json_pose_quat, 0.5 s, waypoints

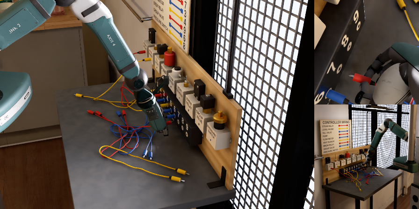R 581 255 50, 18 71 -69, 31 -70 -64, 0, tips 18 36 106, 19 57 107, 6 44 63. Base. Camera 722 -908 808, -13 86 -50, 99 14 0
{"arm": {"position": [0.581, 0.255, 0.050], "rotation": [0.370, -0.912, -0.111, -0.142], "gripper": 0.000, "thumb": [0.018, 0.036, 0.106], "index": [0.019, 0.057, 0.107], "middle": [0.006, 0.044, 0.063]}, "base": [0.000, 0.000, 0.000]}

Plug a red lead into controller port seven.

{"arm": {"position": [0.589, 0.258, 0.049], "rotation": [0.374, -0.910, -0.098, -0.149], "thumb": [0.020, 0.054, 0.095], "index": [0.023, 0.040, 0.097]}}
